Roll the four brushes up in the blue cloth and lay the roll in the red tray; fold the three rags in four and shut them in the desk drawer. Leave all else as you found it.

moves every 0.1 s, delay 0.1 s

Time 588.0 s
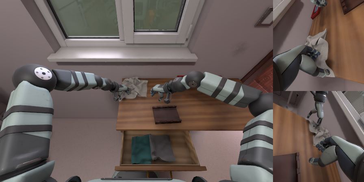C550 R529633349500600500429500571040t512513604i517565605m503566605r490566602e600571291 L477649362500600500425500434056t512495605i518426606m504426605r489426603e426554303 E500550

L498499498500495500500m500501500r500501500
L497499498500490500500t500496500i500504500m500505500r500504500
L496499498500488500500t500492500i500507500m500508500r500508500
L496500497500488500500t500490500i500510500m500510500r500510500
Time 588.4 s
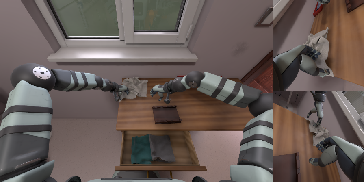C550 R529633349500600500429500571040t512513604i517565605m503566605r490566602e600571291 L476649362500600500432500427052t513493605i518428606m504429605r489428603e426553303 E500550

L496500497500488500500t500490500i500510500m500505500r500505500
L497500498500488500500t500497500i500505500m500505500r500505500
L497499498500488500500t500497500i500504500m500504500r500504500
L496499497500488500500t500497499i500503499m500501500
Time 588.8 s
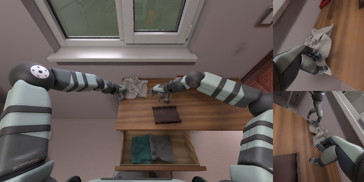C550 R529633349500600500429500571040t512513604i517565605m503566605r490566602e600571291 L475650361500600500444500417034t513484605i518438606m504437605r489436603e426552302 E500550

L496499497501488500500t501487497i500508498m500503499
L496500497501489500500t500499500i500501500m499500500
L497500498500489500500t500494499i500503500m500503500
L497500498500489500500t499505501i500496501m500500501
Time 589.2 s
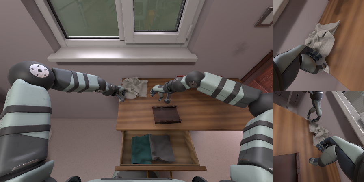C550 R529633349500600500429500571040t512513604i517565605m503566605r490566602e600571291 L473650360500600500461500408024t513478604i518443605m503440605r489439603e427551302 E500550

L498499498500493500500
Lm500499500
hold
L499500499500500500500
hold
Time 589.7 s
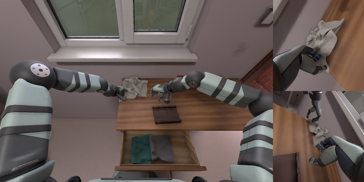C550 R529633349500600500429500571040t512513604i517565605m503566605r490566602e600571291 L472650360500600500469500405029t512481604i518440605m503440605r489439603e428551302 E500550

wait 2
L500502499
L500506499
L500509498
L499510498
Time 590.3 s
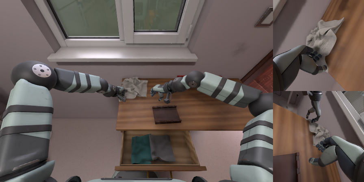C550 R529633349500600500429500571040t512513604i517565605m503566605r490566602e600571291 L472651360500600500469500405029t512481604i518440605m503440605r489439603e428552303 E500550

L499509498
L499505499
L499505498t501500500
L499504498
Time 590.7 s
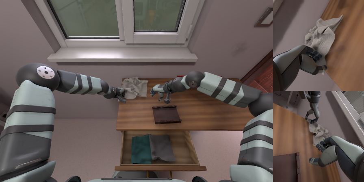C550 R529633349500600500429500571040t512513604i517565605m503566605r490566602e600571291 L472654361500600501469501405028t512481604i517441605m503440605r489439603e429554304 E500550

hold
hold
Lm500499501
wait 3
Lt502500501m500498501
Lt501500500m500499500r500503500
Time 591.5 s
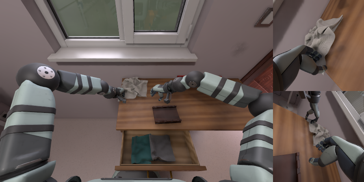C550 R529633349500600500429500571040t512513604i517565605m503566605r490566602e600571291 L472654361500600501469501405029t512482604i518441605m503441605r489439603e429554304 E500550

L499503497t501489498i500506499m500503499r500506500
L498503496t502479494i500512497m500506498r500506500
L498503495t503473490i500516495m500508497
Lt502480492i499513496m500508498r500504499
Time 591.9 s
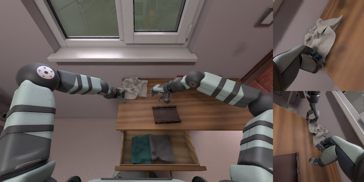C550 R529633349500600500429500571040t512513604i517565605m503566605r490566602e600571291 L472654360500600500469500405008t513467601i518449603m503445603r489445603e428553304 E500550

L498502496t501490496m500506500r500504500
L498501496t501493498i499507498m500504500r500504500
L499499499500500500500t499515507i501493503m500496503r501500500
Lt499513506m500496503r500499500
